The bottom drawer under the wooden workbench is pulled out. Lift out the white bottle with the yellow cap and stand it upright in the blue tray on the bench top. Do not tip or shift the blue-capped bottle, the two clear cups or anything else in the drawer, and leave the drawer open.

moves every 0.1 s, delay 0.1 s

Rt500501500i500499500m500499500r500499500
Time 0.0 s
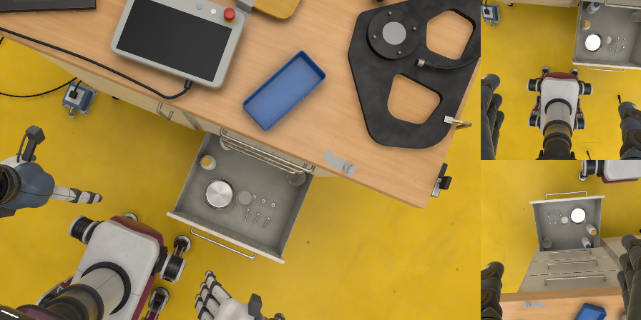C586 R501647194500600500407500537126t500425645i523574647m500574647r477574647e514618121 L411654248500600500593500463126t500576645i523426647m500426647r477426647e331593245

R496507504500502501500t500509500i500491500m500491500r500491500 L500500501
R491517511499505503500t500512500i500488500m500488500r500488500e505508510 L501500503
R485529519499509505500t500511500i500489500m500489500r500489500e508513516 L502500505
R480539524499513508500t500509499i500490499m500490499r500490499 L503500507
R477543526499515509500t500507499i500489499m500489499r500489499 L504500507
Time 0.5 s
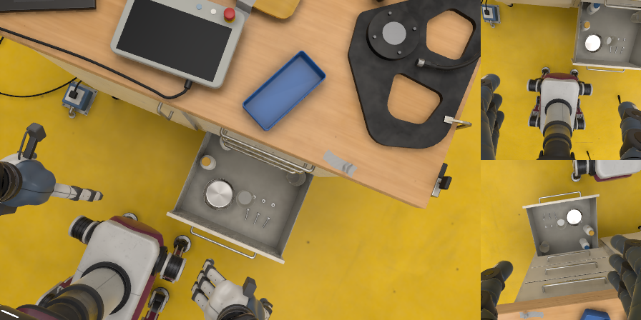C586 R495658201493600498412495548105t500437646i523560647m500560647r477560647e516621127 L412654250500600500593500463126t500576645i523426647m500426647r477426647e332594246

R477542526499517510500t500506500i500491500m500491500r500491500 L503500507
R478540525499517510500t500506500i500495500m500495500r500495500 L503500508
R480539524499517510500t500507500i500497500m500497500r500497500 L503500508
R481537523500517510500t500506501i500494500m500494500r500494500 L503500507
R482536522500518511500t500500499i500499500m500499500r500499500 L503500506
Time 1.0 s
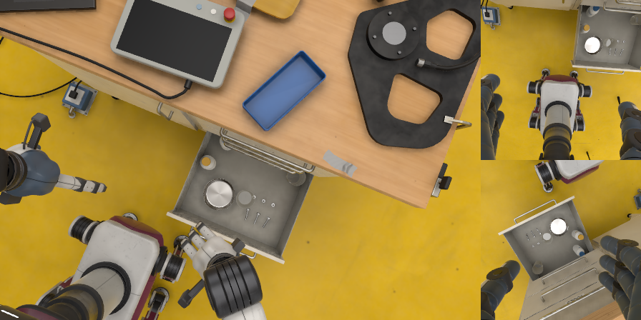C586 R483678213476597499433484572087t500446645i523550646m500550646r477550646e517621137 L413654254500600500593500463126t500576645i523426647m500426647r477426647e334595247

R483535521499518511500t500502499 L503501507
R485535520499517510500t500512499i500495500m500495500r500495500 L503500507
R487536519500517510500t500502500i500501500m500501500r500501500 L503500507
R490536518500518510500 L503500507
R493537518499518510500 L503500507
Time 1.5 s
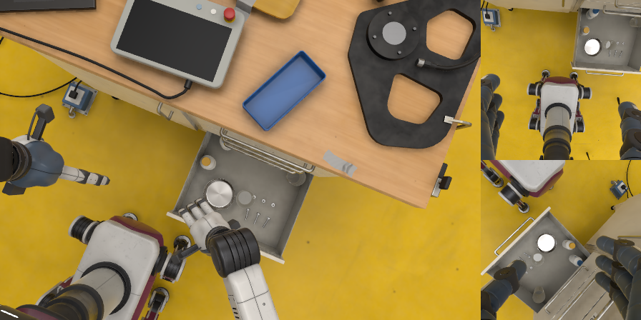C586 R474697223460591506462477590081t500450645i523548647m500548647r477548647e518625145 L415654257500600500593500463126t500576645i523426647m500426647r477426647e336596247

R494537518499518510500t500498500 L503500508
R495538516499517510500 L503500508
R497538515500518510500 L503500507
R499539515500518509500 L504500507
R500540515499518509500e503524509 L503500507
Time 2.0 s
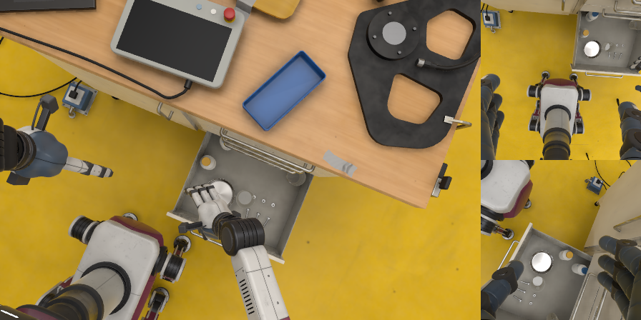C586 R472717232448584518496476597084t500448645i523550647m500550647r477550647e519633152 L416654261500600500593500463126t500576645i523426647m500426647r477426647e338597248

R501540515499517510500 L503500507
R503541514499517510500 L503500507
R504541514499518509500 L503500507
R505542514499518509500 L503500508
R506544514500518509500 L503501507
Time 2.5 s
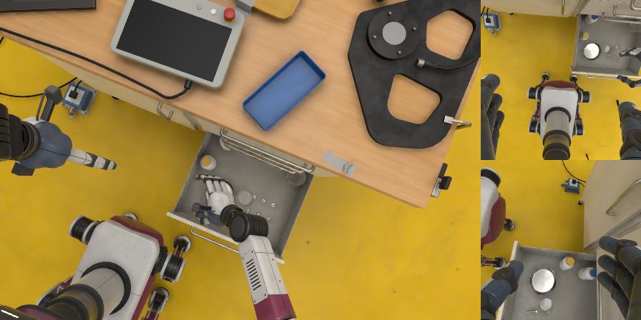C586 R472738240442575532529483594084t500448645i523550647m500550647r477550647e519648158 L418654265500600500593500463126t500576645i523426647m500426647r477426647e340599248

R508546514500518510500 L504501507
R510548514499518510500 L504500507
R511550514499518509500 L503499507
R512552514499518509500 L503500507
R514554514499517509500 L503500507
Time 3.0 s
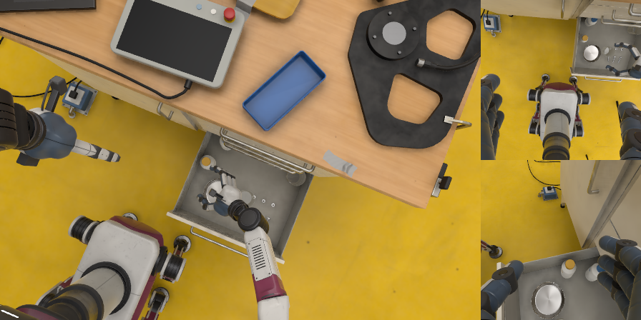C586 R476763247442566548559494581084t500448645i523550647m500550647r477550647e515670162 L419654269500600500593500463126t500576645i523426647m500426647r477426647e342600249

R513549512500514507500 L503500506
R511539510500511505500 L502500505
R507524506500507502500 L501500503
R503510503500504500500
R501502502
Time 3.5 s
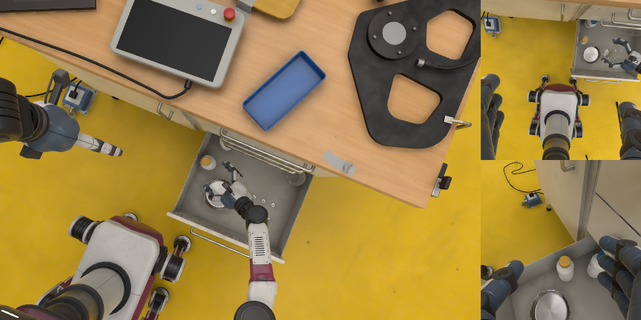C586 R481780252445562556571500570084t500448645i523550647m500550647r477550647e508686165 L420654271500600500593500463126t500576645i523426647m500426647r477426647e344601249

hold
hold
R500501500 L500501500
R500505499e500505499 L500505501e500505503
R500512499500500501500e503510501 L501512502499500500500e500512507
R500519498499500501500e506514504 L501519502e500520512
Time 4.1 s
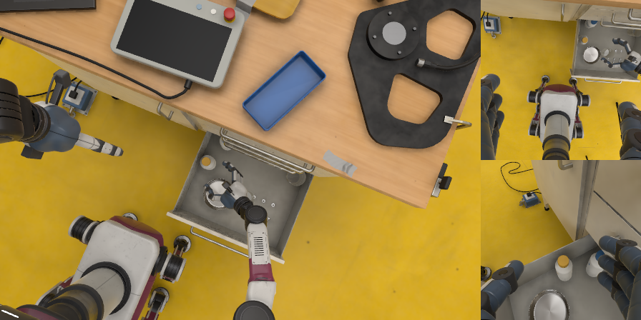C586 R481782252445562556572500570084t500448645i523550647m500550647r477550647e508688165 L420656271500600500593500463126t500576645i523426647m500426647r477426647e344603250

R500524499e508517505 L501524503499500501500e499524515
R499527499e507521506 L500528502e498526516
R499529498499500500500e507523506 L500529501e498525517
R500526499e509521505 L501525501499500500500e498524516
R500523499e511519503 L501522501e499523516
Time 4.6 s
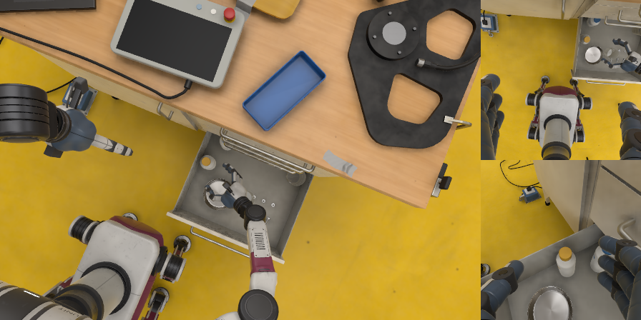C586 R480797251445563555572502570084t500448645i523550647m500550647r477550647e512699168 L421671272499600498593500463126t500576645i523426647m500426647r477426647e343617259

R499521499e511519503 L500522500e499523516
R499521499e511519503 L500521500e499522515
R500521499500500501500e511520503 L500521501e500522516
R500522500e511521503 L500521501e500523516
R500522500e511521502 L500522500e500524517
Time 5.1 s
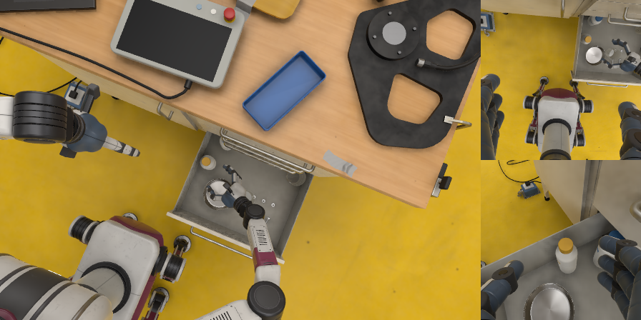C586 R480808250444563555572503570084t500448645i523550647m500550647r477550647e518709169 L421682273500600498593500463126t500576645i523426647m500426647r477426647e342628267

R500520500e511520502 L500521499e501523516
R501520500e510520502 L500521499e501523516
R500519501e509520502 L500519499e501522515
R500519501e509520502 L499519499e501521514
R501518502e509519502 L499518499e501521514
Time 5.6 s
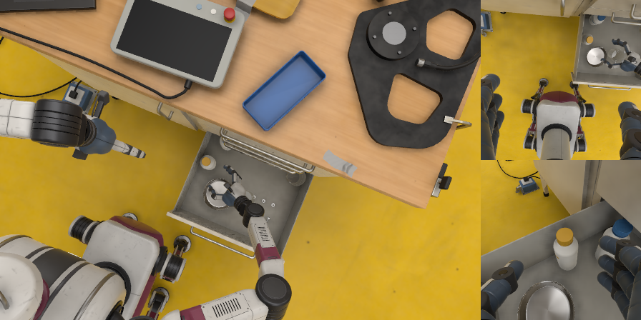C586 R480819250444562555572503570084t500448645i523550647m500550647r477550647e523720171 L421693272500600498593500463126t500576645i523426647m500426647r477426647e342640275

R501517502501500500500e509519502 L499517499500500500500e501521513
R501515503502500499500e509518501 L499515499501500500500e501520512
R501511503e509515500 L499511497e501518510
R501505504e507509500 L499505497501500500500e501511506
R502500503501500500500e503503500
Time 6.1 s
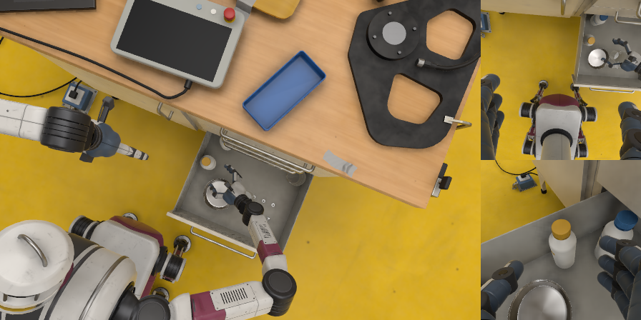C586 R481826252445562556572501570084t500448645i523550647m500550647r477550647e528727171 L420700271500600500593500463126t500576645i523426647m500426647r477426647e342649281

L499499499
L500500499500500500500
R499503499
hold
hold
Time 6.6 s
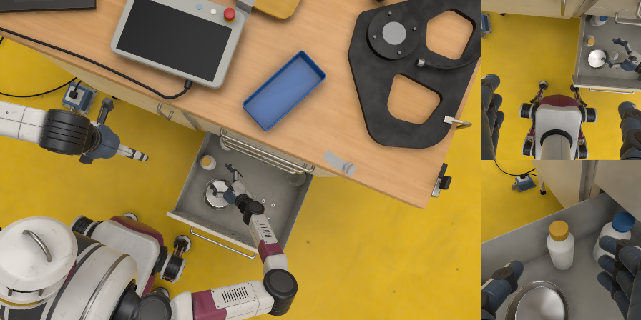C586 R481825252445562556572500570084t500448645i523550647m500550647r477550647e528727171 L420699271500600500593500463126t500576645i523426647m500426647r477426647e342649281

R496508503
R492520508
R487531513
R484537517
R481540519
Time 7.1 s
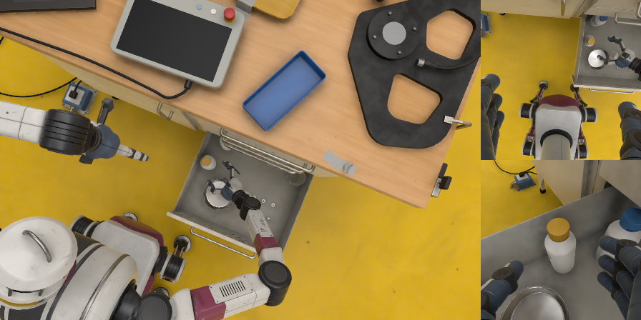C586 R476836257445561556571500570084t500448645i523550647m500550647r477550647e522737178 L420699271500600500593500463126t500576645i523426647m500426647r477426647e342649281

R481540520
R482537519
R483532517
R486524514
R490518510
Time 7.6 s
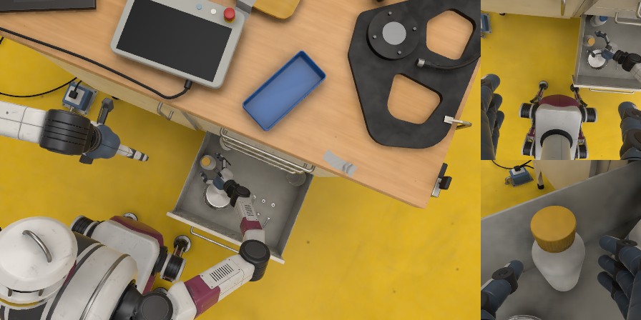C586 R467854266444561556571501570084t500448645i523550647m500550647r477550647e508753189 L420699271500600500593500463126t500576645i523426647m500426647r477426647e342649281

R494511506
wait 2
R500500500
hold
Rt500506500i500495500m500495500r500495500
hold
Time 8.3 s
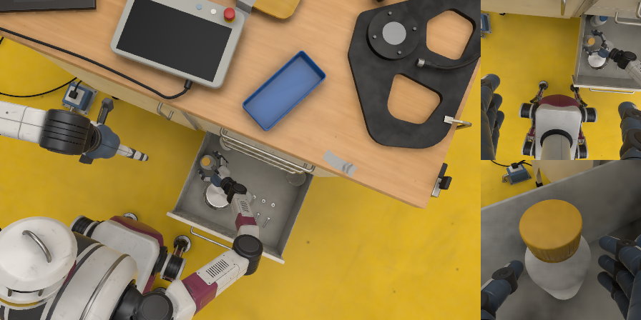C586 R465857268445562556572500570084t500448645i523550647m500550647r477550647e506755191 L420699271500600500593500463126t500576645i523426647m500426647r477426647e342649281

Ri500495500m500495500r500495500
Ri500495500m500495500r500495500
Ri500495500m500495500r500495500
Ri500495500m500495500r500495500
Rt500503500i500495500m500495500r500495500
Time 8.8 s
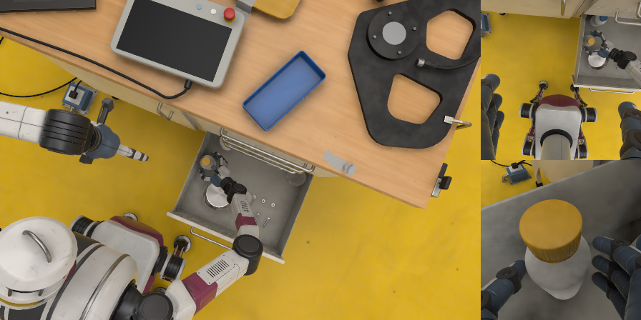C586 R465857268445562556572500570070t500454645i523542647m500542647r477542647e506755191 L420699271500600500593500463126t500576645i523426647m500426647r477426647e342649281

Ri500495500m500495500r500495500
Rt500504500i500495500m500495500r500495500
Rt500505500i500495500m500495500r500495500
Ri500495500m500495500r500495500
Rt500505500i500495500m500501500r500495500
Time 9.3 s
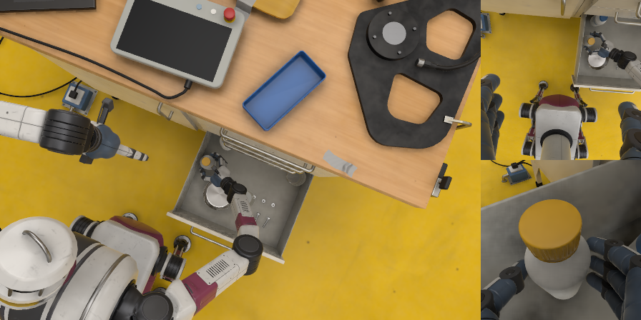C586 R465857268445562556572500570060t500458645i523535647m500536647r477535647e506755191 L420699271500600500593500463126t500576645i523426647m500426647r477426647e342649281

Rt500500499i500495500m500501500r500495500
Ri500500499r500495500
R500500500t500501500i500499500m500499500r500499500
Rt500516498i500493499m500492499r500494499
Rt500530493i500485497m500485497r500487497
Rt500537488i500480495m500481496r500481495
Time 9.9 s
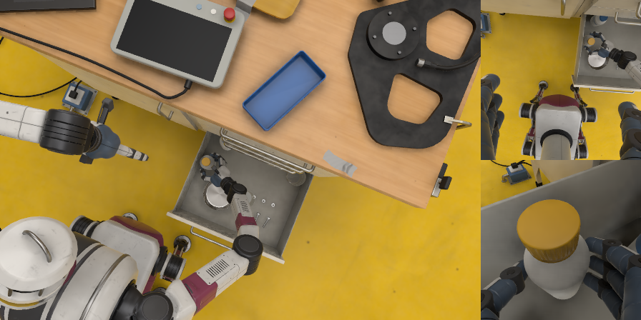C586 R465857268445562556572500570058t500460645i523533647m500536647r477531647e506755191 L420699271500600500593500463126t500576645i523426647m500426647r477426647e342649281

R500499500t500535489m500481496
R500497499t500536489i500478495m500479496r500480495
R501493498
R507488495
R513482492
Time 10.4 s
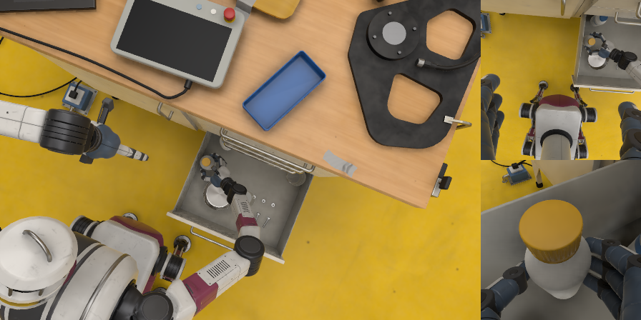C586 R466854267445562556572500570056t500462644i523533646m500535647r477531647e508753189 L420699271500600500593500463126t500576645i523426647m500426647r477426647e342649281

R517473491
R517464492
R512455495
R506449498
R502451499
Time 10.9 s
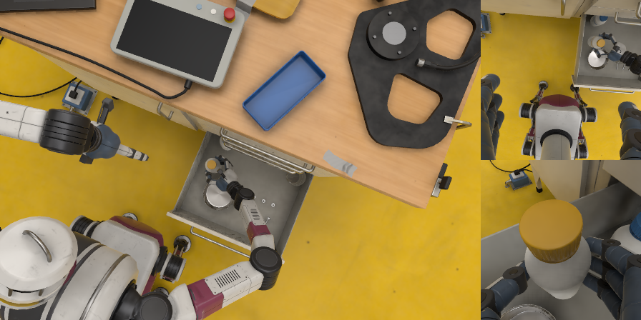C586 R473835264446562557572500569056t500462644i523533646m500535647r477531646e521737183 L420699271500600500593500463126t500576645i523426647m500426647r477426647e342649281

R500460499
R499478500
R500492501
R500499500
hold
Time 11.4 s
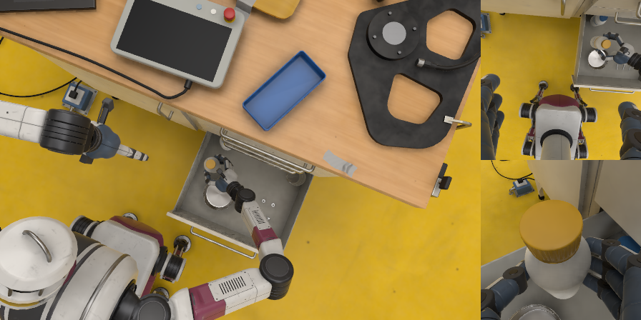C586 R473824264445562556572500570056t500462644i523533646m500535647r477531646e526729182 L420699271500600500593500463126t500576645i523426647m500426647r477426647e342649281

hold
R501491500
R503478499
R506462498501501500500
R507451497500502500500
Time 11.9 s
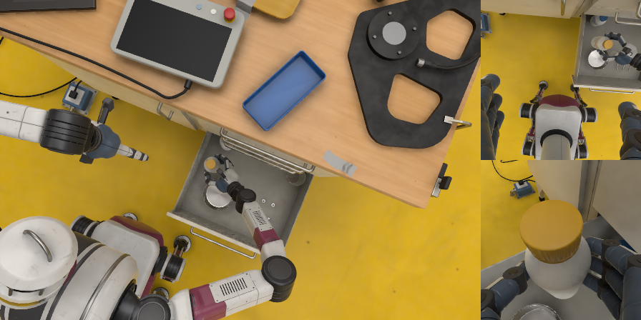C586 R474816263446562557572500569056t500462644i523533646m500535647r477531646e528722180 L420699271500600500593500463126t500576645i523426647m500426647r477426647e342649281

R507445496500502500500
R508443497500502500500
R508443496500502500500
R508442497500502501500
R507442497500502501500
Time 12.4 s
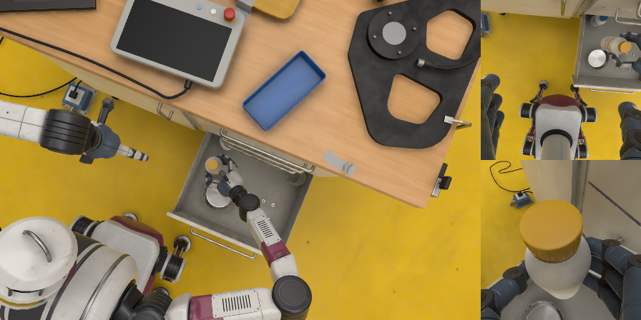C586 R478787261448562560575499566056t500462644i523533646m500535647r477531646e533697173 L420699271500600500593500463126t500576645i523426647m500426647r477426647e342649281

R508443497499502500500
R507454497499502500500
R504470499
R502483499500501500500
R502486500e498495490
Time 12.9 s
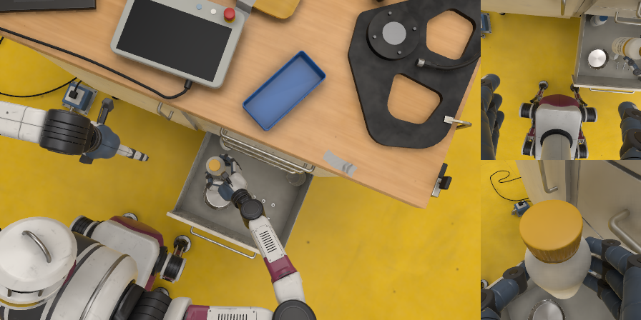C586 R481767260450562561577500563056t500462644i523533646m500535647r477531646e531679168 L420699271500600500593500463126t500576645i523426647m500426647r477426647e342649281

R500484500501500501500e500507482
R500484499e501518477
R503486499500501500500e501520476
R505487499e500514482
R504478499e499514477
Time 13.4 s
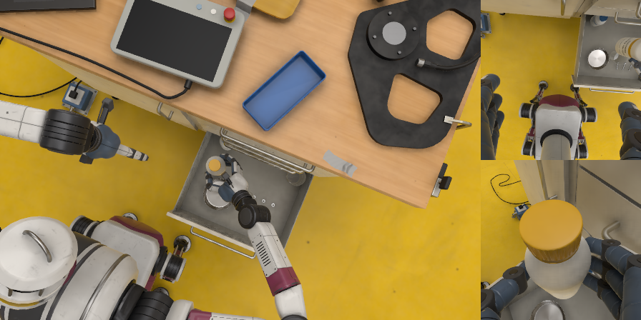C586 R482760260451561562578500562056t500462644i523533646m500535647r477531646e532685158 L420699271500600500593500463126t500576645i523426647m500426647r477426647e342649281

R504461498500502500500e497521469
R507448496500504500500e496523467
R509443496500504500500e495518474
R508443497500503500500
R507443497500503500500
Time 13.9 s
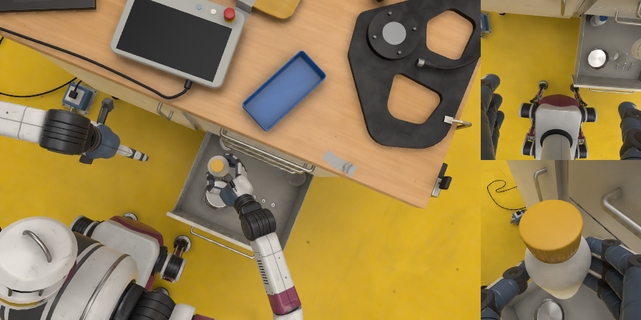C586 R486735259455562564581500558056t500462644i523533646m500535647r477531646e531694144 L420699271500600500593500463126t500576645i523426647m500426647r477426647e342649281

R506442496500503500500
R506442496500503501500
R507443497500503501500
R506443497500503501500
R506442497500503500500e502491511 Le500500501
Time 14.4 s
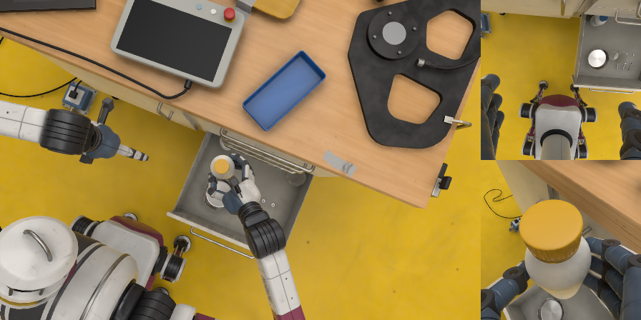C586 R490705257459562567585500553056t500462644i523533646m500535647r477531646e530692143 L420699271500600500593500463126t500576645i523426647m500426647r477426647e342649281

R506442497500503500500e503491515 Le500501501
R507443498500502500500e504490518 Le500501502
R507442499501502501500e503486520
R510444504501502501500e503485527 Le500499500
R516450514500503500500e502482535
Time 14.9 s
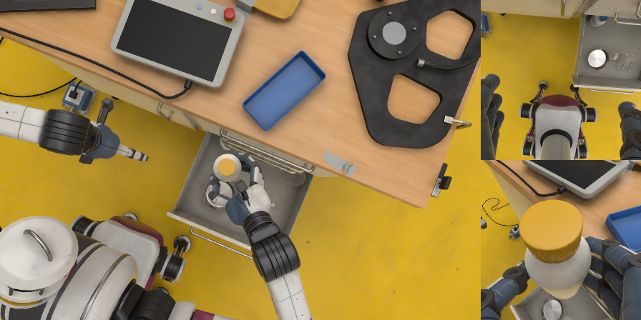C586 R495676256463562569588500548056t500462644i523533647m500535647r477531646e532686153 L420699271500600500593500463126t500576645i523426647m500426647r477426647e342650281

R522460526e501482539
R526471536500502500500
R529484544501503500500
R530494548501503500500
R530499549501503500500
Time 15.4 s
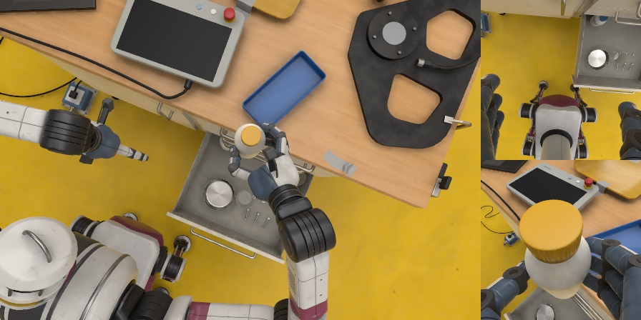C586 R509663275465563570590500544056t500462644i523533646m500535647r477531646e531677173 L420699271500600500593500463126t500576645i523426647m500426647r477426647e342649281

R530501549e493493542
R530503549501502499500 Le499500500
R530505550
R527506545501502499500
R523514539
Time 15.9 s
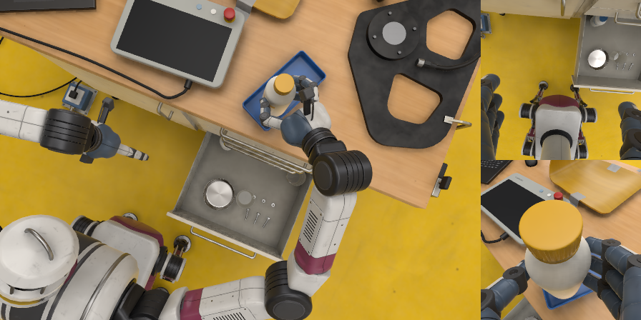C586 R523664299467562571591501542056t500462644i523533646m500535647r477531646e524672195 L420699271500600500593500463126t500576645i523426647m500426647r477426647e342649281

R519521531e490505528
R511521519e497509514
R504516508e501507501
R501508502
hold
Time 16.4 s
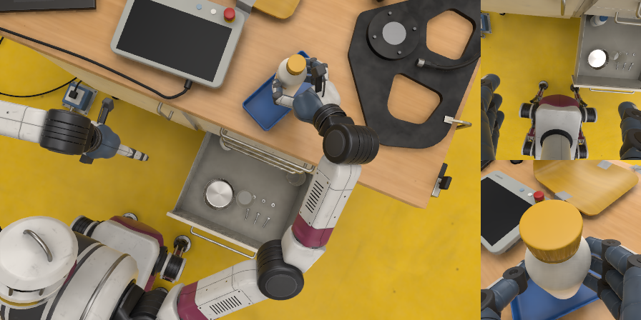C586 R529673309468562571591500541056t500462644i523533646m500535647r477531646e522674202 L420699271500600500593500463126t500576645i523426647m500426647r477426647e342649281

R500501500
hold
hold
R500500499
R500503499
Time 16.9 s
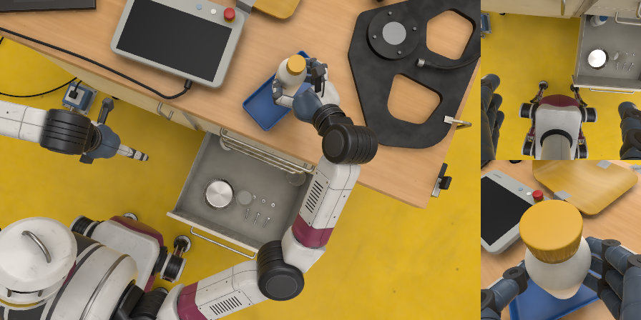C586 R529674309468562571591500541056t500462644i523533646m500535647r477531646e522675201 L420699271500600500593500463126t500576645i523426647m500426647r477426647e342649281

R500505500
R500505500
R500505500
R500505499
R500505499
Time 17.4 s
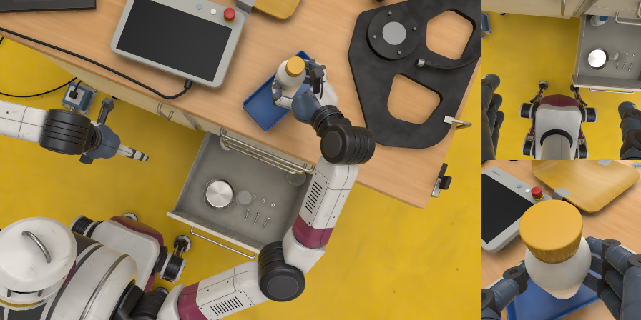C586 R529677309468562571591500541056t500462644i523533646m500535647r477531646e523676200 L420699271500600500593500463126t500576645i523426647m500426647r477426647e342649281

R499504499
R499504500
R500505500
R500506500
R500505499
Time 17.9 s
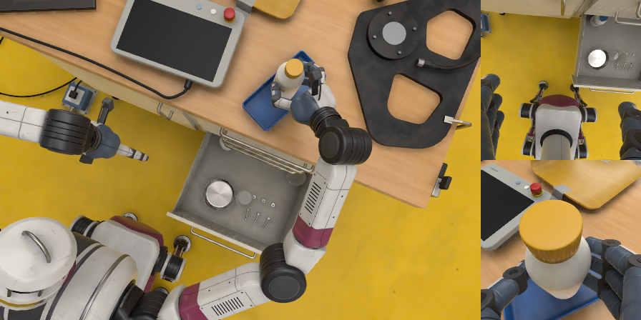C586 R529680309468562571591500541056t500462644i523533646m500535647r477531646e524678199 L420699271500600500593500463126t500576645i523426647m500426647r477426647e342649281

R500505499
R500505499
R500505500
R500504500
R500505500
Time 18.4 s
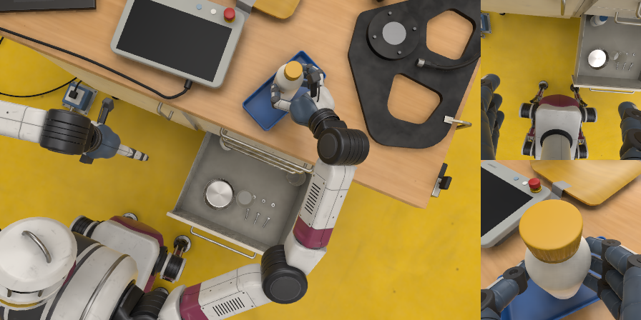C586 R529683309468562572591500541056t500462644i523533646m500535647r477531646e525679198 L420699271500600500593500463126t500576645i523426647m500426647r477426647e342649281

R500499500
hold
hold
hold
hold
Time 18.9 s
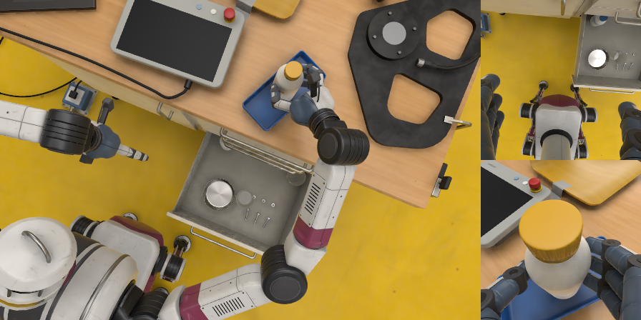C586 R529683309468562571591500541056t500462644i523533646m500535647r477531646e524679198 L420699271500600500593500463126t500576645i523426647m500426647r477426647e342649281

hold
Rt500534490i500479495m500480495
R500500500t500517497i500490498m500490498r500491498
Rt500499500i500500501m500500501r500501500
Rt500498500i500502500m500502500r500502500
Rt500498500i500503500m500503500r500503500
Rt500497500i500504500m500504500r500504500
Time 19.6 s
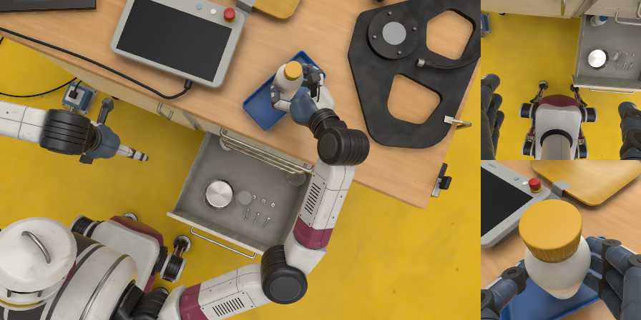C586 R529683309468562571591500541061t500459645i523535647m500537647r477533647e524679198 L420699271500600500593500463126t500576645i523426647m500426647r477426647e342649281

Rt500492500i500510500m500508500r500512500
Rt500488500i500513500m500511500r500515500
Rt500492500
hold
Rt500499500
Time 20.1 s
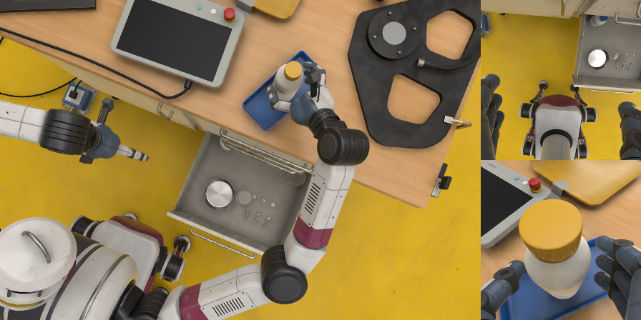C586 R529683309468562571591500541082t500449645i523549647m500549647r477548647e524679198 L420699271500600500593500463126t500576645i523426647m500426647r477426647e342649281

hold
hold
R502494493
R507486483
R512476473
R515470466
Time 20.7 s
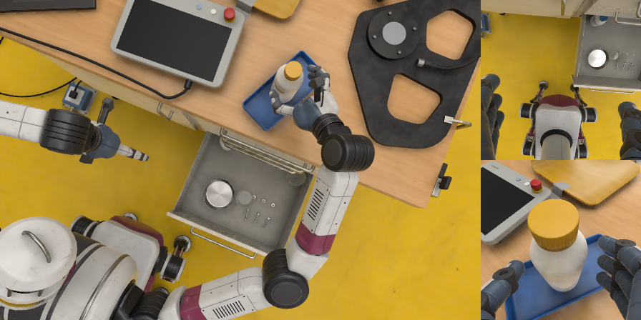C586 R531677302468562572591500541082t500449645i523549647m500549647r477548647e526677194 L420699271500600500593500463126t500576645i523426647m500426647r477426647e342649281

R516467462
R516467461
R514470464
R512474470
R509483480
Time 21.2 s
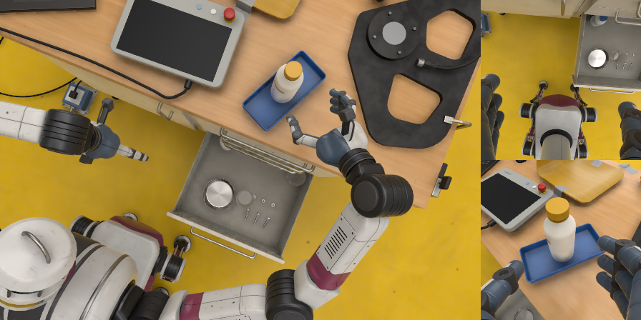C586 R539661284468562572591500541082t500449645i523549647m500549647r477548647e527671186 L420699271500600500593500463126t500576645i523426647m500426647r477426647e342649281

R504492492
hold
hold
hold
R500500499
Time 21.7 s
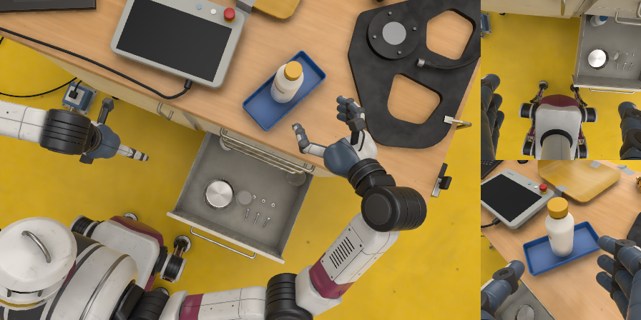C586 R541659282468562571591500541082t500449645i523549647m500549647r477548647e526670185 L420699271500600500593500463126t500576645i523426647m500426647r477426647e342649281

hold
hold
hold
hold
hold
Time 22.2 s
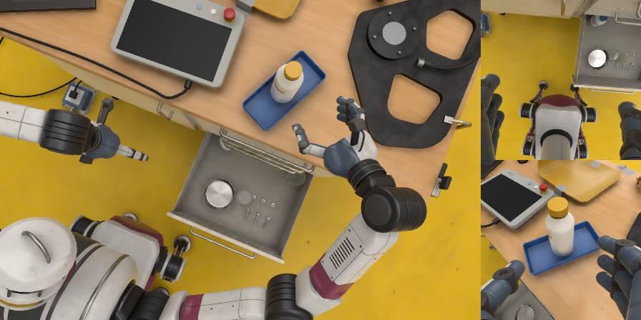C586 R541659282468562571591500541082t500449645i523549647m500549647r477548647e526670185 L420699271500600500593500463126t500576645i523426647m500426647r477426647e342649281

done
